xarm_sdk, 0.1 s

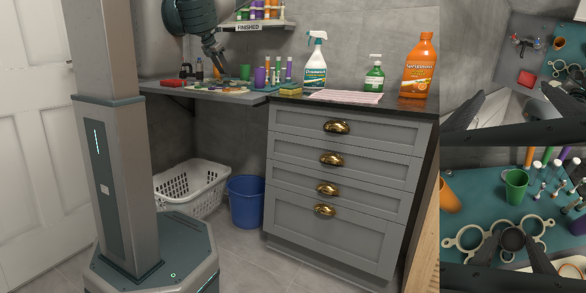R 594 19 946, 51 -18 -84, -34 -94 -1, 57. L 497 264 1334, 7 31 -95, 42 -87 -25, 128. Base. Camera -654 -836 1093, 76 55 -35, 58 -81 -1
right.set_servo_cartesian([594.4, 18.9, 946.4, -179.6, -32.4, -20.1])
right.set_gripper_position(380)
left.set_servo_cartesian([497.3, 263.7, 1334.4, -165.1, -11.2, 22.9])
left.set_gripper_position(850)
base.move(0.0, 0.0, 0.0)

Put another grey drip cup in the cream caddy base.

right.set_servo_cartesian([524.3, -8.5, 943.6, -180.1, -32.1, -26.6])
right.set_gripper_position(363)
left.set_servo_cartesian([497.0, 263.8, 1334.4, -165.1, -11.3, 22.9])
base.move(0.0, 0.1, 0.0)
